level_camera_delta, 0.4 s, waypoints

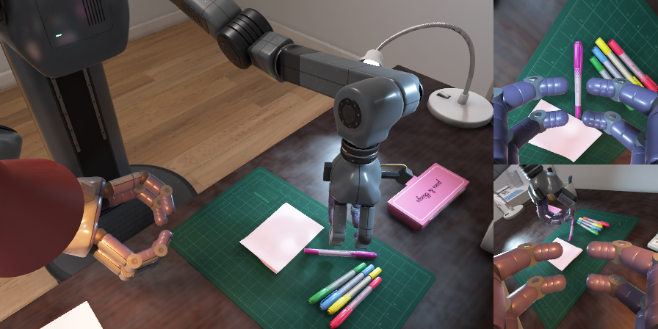R -121 517 419, 91 40 13, 1 29 -96, 26, tips 22 -23 156, 22 22 156, -22 22 156, -22 -22 156. L 180 634 502, 0 99 -13, -12 -13 -98, 19, tips 22 20 155, 22 -18 155, -22 -18 155, -22 18 155. Camera 693, -1 67 74, 100 1 0

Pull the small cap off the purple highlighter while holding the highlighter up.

R500500500500500500501t500500500i500500500m500500500r500499499 L503508488503498502505t500501501i500496501m500496501r500504501
